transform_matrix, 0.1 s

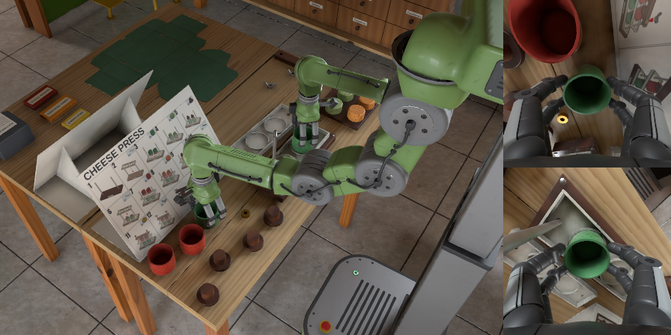R 428 -124 84, 0 0 -100, -66 75 0, 61, tips 19 -39 146, 18 38 146, -18 37 146, -18 -37 146. L 532 254 44, 0 0 -100, 95 -31 0, 57, tips 18 36 147, 18 -36 147, -18 -37 147, -18 36 147. Base. Camera -14 878 1203, 35 -55 -76, -84 -54 0
right matrix: -0.747 -0.665 0.001 0.428 -0.665 0.747 0.000 -0.124 -0.001 -0.001 -1.000 0.084; gripper: 0.061; thumb: 0.019 -0.039 0.146; index: 0.018 0.038 0.146; middle: -0.018 0.037 0.146; ring: -0.018 -0.037 0.146
left matrix: 0.313 0.950 0.003 0.532 0.950 -0.313 -0.002 0.254 -0.001 0.003 -1.000 0.044; gripper: 0.057; thumb: 0.018 0.036 0.147; index: 0.018 -0.036 0.147; middle: -0.018 -0.037 0.147; ring: -0.018 0.036 0.147
base: 0.000 0.000 0.000

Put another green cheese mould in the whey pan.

right matrix: -0.753 -0.658 0.000 0.432 -0.658 0.753 0.000 -0.127 0.000 0.000 -1.000 0.124; gripper: 0.073; thumb: 0.018 -0.042 0.146; index: 0.018 0.042 0.146; middle: -0.018 0.041 0.146; ring: -0.018 -0.041 0.146
left gripper: 0.038; thumb: 0.018 0.015 0.141; index: 0.018 -0.004 0.138; middle: -0.018 -0.005 0.138; ring: -0.018 0.005 0.138
